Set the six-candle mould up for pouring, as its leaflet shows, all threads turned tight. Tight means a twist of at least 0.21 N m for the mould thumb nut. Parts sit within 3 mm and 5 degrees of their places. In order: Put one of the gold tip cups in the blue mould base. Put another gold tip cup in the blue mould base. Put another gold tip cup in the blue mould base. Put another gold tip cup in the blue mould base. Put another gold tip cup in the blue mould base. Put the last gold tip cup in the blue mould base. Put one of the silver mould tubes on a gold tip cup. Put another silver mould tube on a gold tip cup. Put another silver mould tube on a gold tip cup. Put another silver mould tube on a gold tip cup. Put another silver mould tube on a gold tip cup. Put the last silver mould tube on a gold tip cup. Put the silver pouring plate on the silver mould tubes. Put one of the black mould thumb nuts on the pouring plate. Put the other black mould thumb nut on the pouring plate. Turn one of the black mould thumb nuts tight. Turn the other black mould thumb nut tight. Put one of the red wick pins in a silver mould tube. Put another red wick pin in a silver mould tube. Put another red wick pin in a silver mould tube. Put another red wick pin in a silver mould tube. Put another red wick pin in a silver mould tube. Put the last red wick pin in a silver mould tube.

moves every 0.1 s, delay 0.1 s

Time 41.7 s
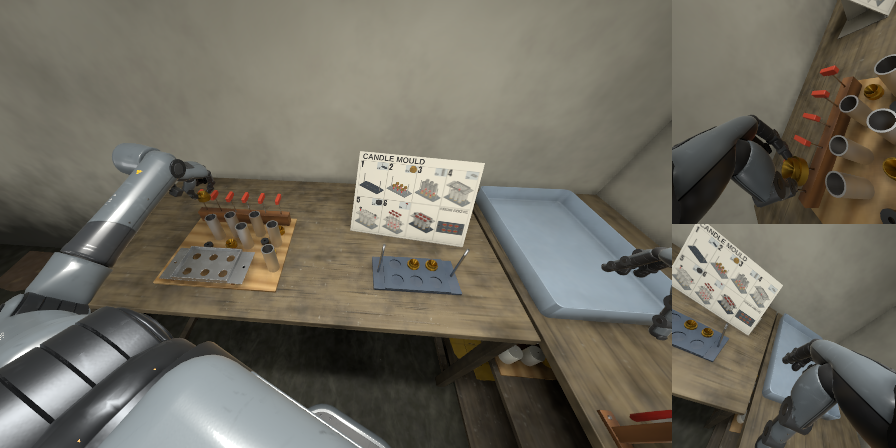C545 R622588294500600500532500595096t517487622i529606623m506607625r482607621e616554181 L391608398473594522450506414014t515476623i525436625m506455564r487458557e388585281 E527545

L549476497500503500500
L551483498500503500500
L553489498499503499500
L554493498500503499500e504494514
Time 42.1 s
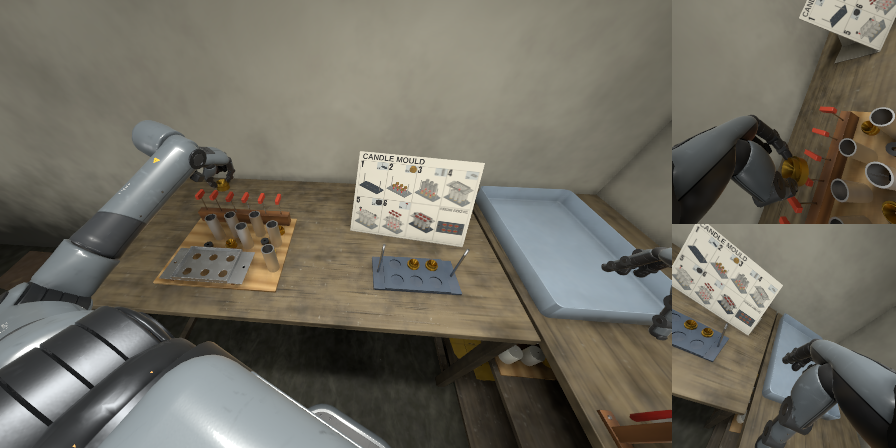C545 R622588294500600500532500595096t517487622i529606623m506607625r482607621e616554181 L412598397475594524446507416014t515476623i525436625m506455564r486457556e388583285 E527545

L554497498500503499500
L554498497500503500500
L554498496500503500500
L553498494500503499500
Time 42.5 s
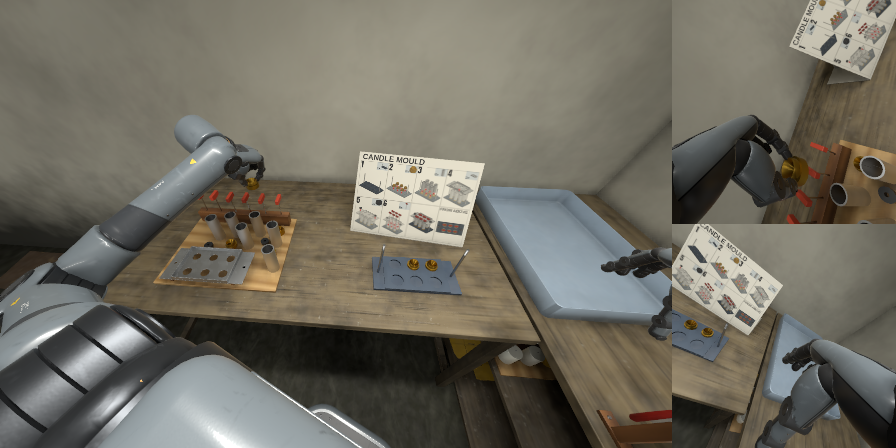C545 R622588294500600500532500595096t517487622i529606623m506607625r482607621e616554181 L436596396476594524443506418014t515476623i525436625m506455564r486457556e391581292 E527545

L554498493500504499500t506478494
L553498491500504500500
L552498490500503499500
L553497488500503499500
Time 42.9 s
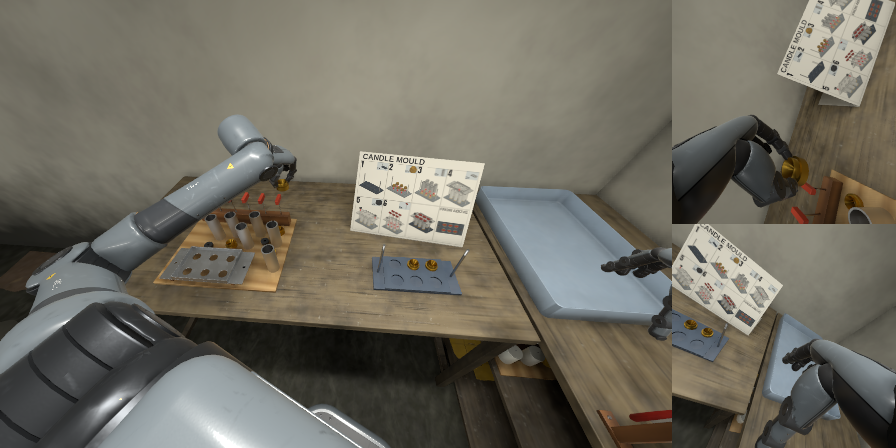C545 R622588294500600500532500595096t517487622i529606623m506607625r482607621e616554181 L459595393476594525439506421014t516476623i525436625m506455564r486457556e396580301 E527545

L553497487500504499500
L552498485500504499500
L551498484500503500500
L551498482500503500500
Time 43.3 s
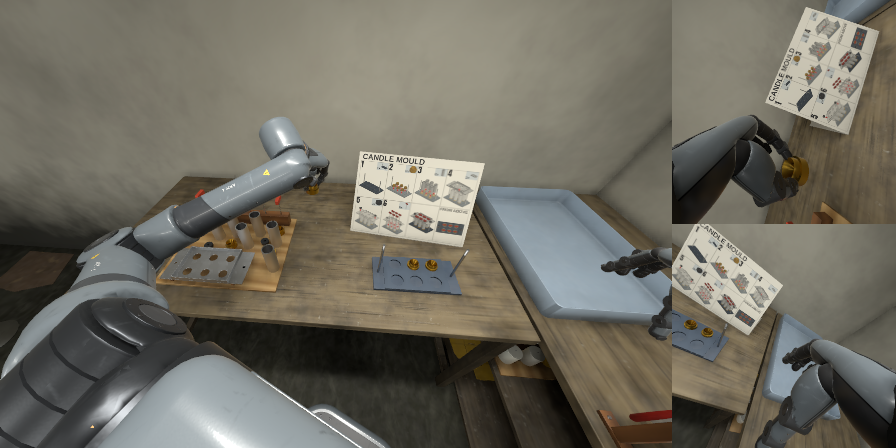C545 R622588294500600500532500595096t517487622i529606623m506607625r482607621e616554181 L483595387478594526435506424014t516476624i525436625m506455564r486457556e406582311 E527545

L551498481500503499500
L550498480500503499500
L549499479500503499500
L548504479500503499500
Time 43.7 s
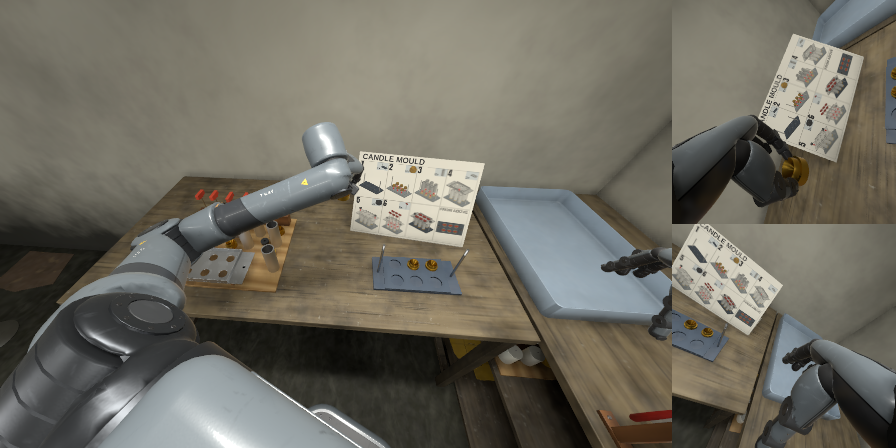C545 R622588294500600500532500595096t517487622i529606623m506607625r482607621e616554181 L505594379479594527432506427014t516476624i525436625m506455564r486457556e420584319 E527545

L548509479500503500500
L546516479500503500500
L543523481500503499500
L537531483500503499500
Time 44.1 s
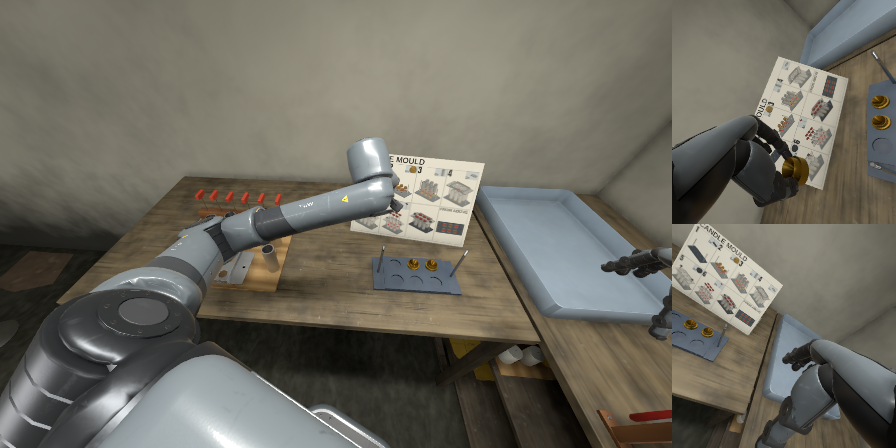C545 R622588294500600500532500595096t517487622i529606623m506607625r482607621e616554181 L527598370480594528429506430014t516476624i525436625m506455564r486457556e436588324 E527545

L532539485500503499500
L526544488e513513494
L520547490500502500500
L515551493500503500500
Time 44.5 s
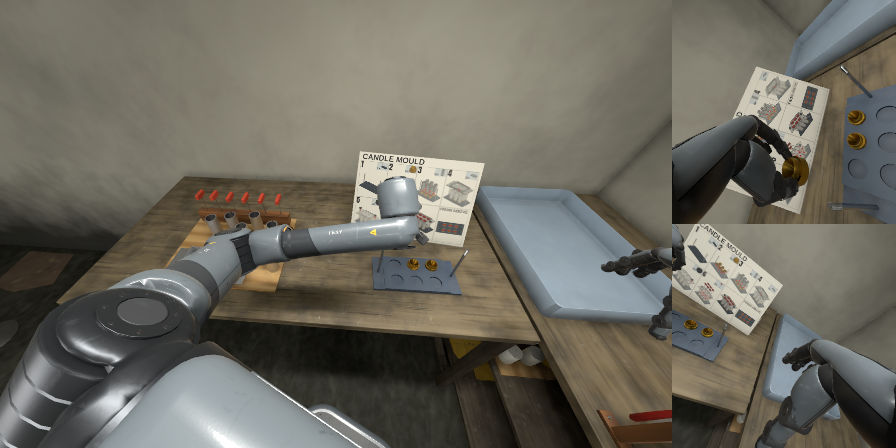C545 R622588294500600500532500595096t517487622i529606623m506607625r482607621e616554181 L541615363482594529427507432014t516476624i525436625m506455564r486457556e445594322 E527545

L510552495
L506550497500502499500
L503546498
L500535499
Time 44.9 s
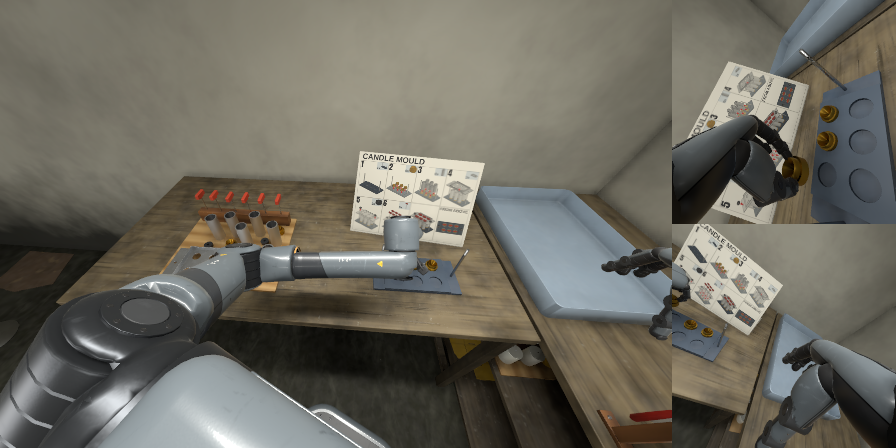C545 R622588294500600500532500595096t517487622i529606623m506607625r482607621e616554181 L547637361482594529425506435014t516476624i525436625m506455564r486457556e447600317 E527545

L499523500t506478494i498520493e499504496
L499511500
hold
hold
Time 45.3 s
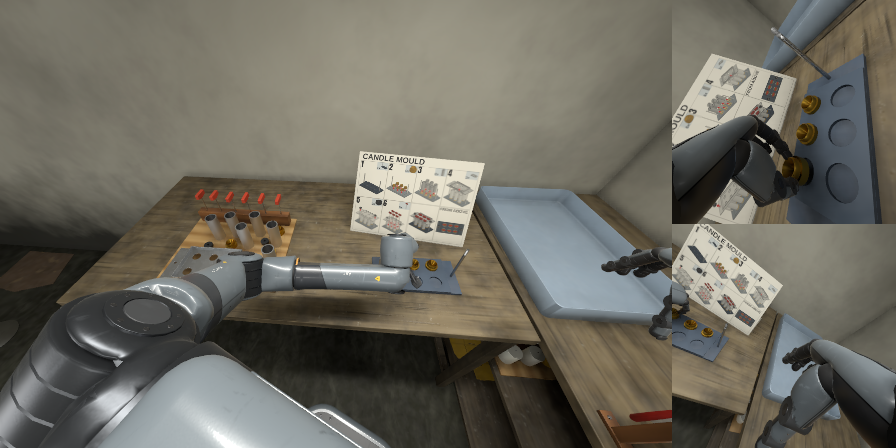C545 R622588294500600500532500595096t517487622i529606623m506607625r482607621e616554181 L547649361483594530424507435015t517476624i525435625m506455564r486457556e447603315 E527545

L500499500
hold
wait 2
L500502501501500500500
L501505502502500500500
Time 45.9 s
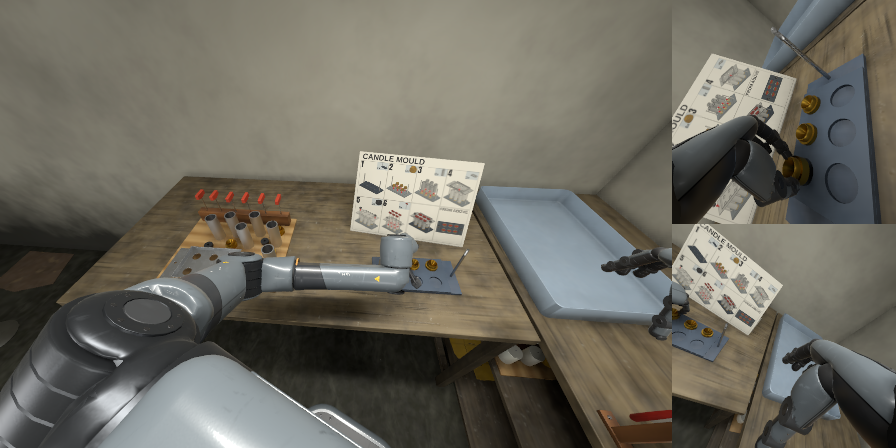C545 R622588294500600500532500595096t517487622i529606623m506607625r482607621e616554181 L547649361483594530424507435015t517476624i525435625m506455564r486457556e447603315 E527545

L501507501
L500507500
L499506500
L500504500
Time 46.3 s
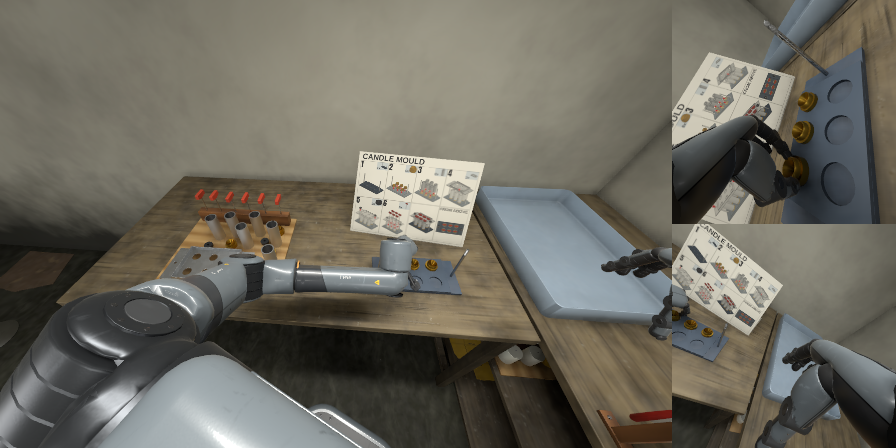C545 R622588294500600500532500595096t517487622i529606623m506607625r482607621e616554181 L547652361483593531424508435015t517476624i525435625m506455564r486457556e448604314 E527545

hold
L500501499
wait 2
Lt503483496i499516495
Lt501494499i499505499
Lt500501500i500499500
Lt500502500i500499500
Lt501502500i500499500
